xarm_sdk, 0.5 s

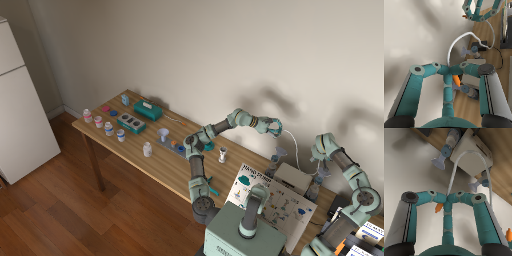R 611 -85 390, 53 5 -85, -9 100 1, 0, tips 0 -12 131, 5 3 135, -5 2 135. L 620 137 432, 54 -76 -36, -83 -56 -7, 0, tips 0 13 132, 6 -2 134, -4 -3 134. Base. Camera -581 -174 1468, 60 44 -67, 60 -80 1
right.set_servo_cartesian([611.0, -84.7, 390.3, 179.4, 32.1, -175.4])
right.set_gripper_position(0)
right.move_thumb(0.0, -12.5, 131.4)
right.move_index(5.4, 3.1, 135.0)
right.move_middle(-4.5, 2.1, 134.6)
left.set_servo_cartesian([620.0, 136.8, 432.2, -169.7, -68.5, -65.7])
left.set_gripper_position(0)
left.move_thumb(0.0, 12.7, 131.6)
left.move_index(6.0, -1.7, 134.1)
left.move_middle(-4.3, -2.8, 134.4)
base.move(0.0, 0.0, 0.0)

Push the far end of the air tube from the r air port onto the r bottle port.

right.set_servo_cartesian([610.9, -84.7, 391.2, 179.4, 32.1, -175.4])
right.set_gripper_position(34)
right.move_thumb(0.0, -0.6, 123.5)
right.move_index(-13.1, -7.7, 116.3)
right.move_middle(14.4, -8.7, 115.7)
left.set_servo_cartesian([619.9, 136.9, 432.4, -169.6, -68.5, -65.8])
left.set_gripper_position(35)
left.move_thumb(0.0, 1.0, 123.6)
left.move_index(-14.0, 7.6, 116.9)
left.move_middle(13.7, 8.4, 116.3)
base.move(-0.1, 0.1, 0.0)
